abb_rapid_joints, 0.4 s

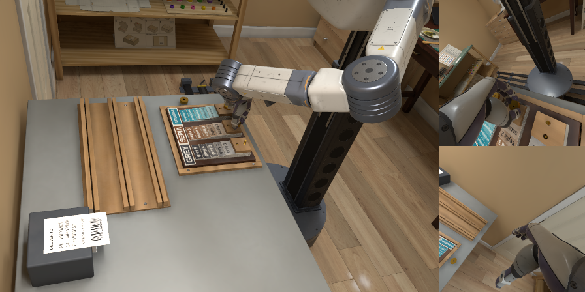R joints 92 41 -79 120 -118 92 -104, 520 -115 358, 0 0 -100, 100 0 0, 96, tips 15 -12 123, 21 106 124, 4 106 125, -13 107 122, -28 104 102. L joints 64 48 -97 99 109 -63 -93, 380 157 46, -1 -1 -100, 66 75 -1, 16, tips 19 -31 124, 25 -62 125, 7 -63 125, -10 -43 56, -22 -42 51. Torso joints 806. Camera 799 936 731, -33 -67 -67, -94 29 17
T_ROB_R: MoveAbsJ [92.4,41.4,-79.0,119.9,-118.4,91.7,-104.5], vmax, fine, tool0;
T_ROB_R: g_MoveTo 96.0;
T_ROB_R: Set_thumb [14.9,-12.0,123.1];
T_ROB_R: Set_index [21.1,105.6,124.2];
T_ROB_R: Set_middle [3.9,106.3,125.3];
T_ROB_R: Set_ring [-12.5,106.7,121.6];
T_ROB_R: Set_little [-28.1,104.4,102.2];
T_ROB_L: MoveAbsJ [63.9,47.6,-97.3,98.7,108.6,-63.0,-92.7], vmax, fine, tool0;
T_ROB_L: g_MoveTo 15.9;
T_ROB_L: Set_thumb [18.6,-31.3,123.8];
T_ROB_L: Set_index [25.3,-61.7,125.3];
T_ROB_L: Set_middle [7.0,-62.6,125.3];
T_ROB_L: Set_ring [-10.0,-42.8,55.9];
T_ROB_L: Set_little [-21.7,-41.6,50.7];
Set_torso [805.9];

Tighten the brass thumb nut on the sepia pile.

T_ROB_R: MoveAbsJ [92.3,41.5,-79.0,119.9,-118.4,91.6,-104.5], vmax, fine, tool0;
T_ROB_L: MoveAbsJ [65.7,44.4,-98.9,96.4,109.4,-68.5,-100.1], vmax, fine, tool0;
T_ROB_L: g_MoveTo 0.0;
T_ROB_L: Set_thumb [12.8,-64.3,108.8];
T_ROB_L: Set_index [21.9,-47.0,119.3];
T_ROB_L: Set_middle [5.8,-46.2,117.7];
T_ROB_L: Set_ring [-10.1,-43.1,55.7];
T_ROB_L: Set_little [-21.3,-41.6,50.7];
